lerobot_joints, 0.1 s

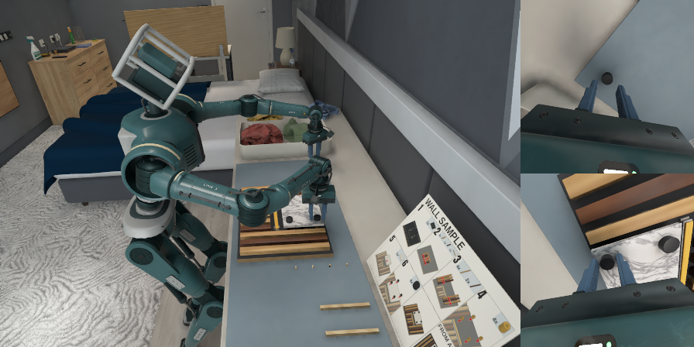R joints 77 24 -81 71 78 -90 -38, 557 -132 77, 0 0 -100, -100 9 0, 32. L joints 84 29 -93 39 -89 82 -51, 626 330 70, 0 0 -100, -87 -49 0, 33. Torso joints 376. Base. Camera 358 -1075 858, 0 85 -53, 100 -4 -5
{"right_j1.pos": 77.3, "right_j2.pos": 23.8, "right_j3.pos": -81.0, "right_j4.pos": 71.2, "right_j5.pos": 77.6, "right_j6.pos": -89.8, "right_j7.pos": -38.2, "right_grip.pos": 29, "left_j1.pos": 83.7, "left_j2.pos": 29.0, "left_j3.pos": -93.0, "left_j4.pos": 38.8, "left_j5.pos": -88.8, "left_j6.pos": 81.8, "left_j7.pos": -50.5, "left_grip.pos": 30, "t1.pos": 376.4, "forward.pos": 0.0, "left.pos": 0.0, "turn_left.pos": 0.0}

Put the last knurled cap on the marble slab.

{"right_j1.pos": 78.5, "right_j2.pos": 24.0, "right_j3.pos": -83.3, "right_j4.pos": 71.2, "right_j5.pos": 79.3, "right_j6.pos": -88.4, "right_j7.pos": -68.0, "right_grip.pos": 29, "left_j1.pos": 83.6, "left_j2.pos": 28.9, "left_j3.pos": -93.0, "left_j4.pos": 38.7, "left_j5.pos": -88.8, "left_j6.pos": 81.6, "left_j7.pos": -50.6, "left_grip.pos": 30, "t1.pos": 377.6, "forward.pos": 0.0, "left.pos": -0.2, "turn_left.pos": 0.0}
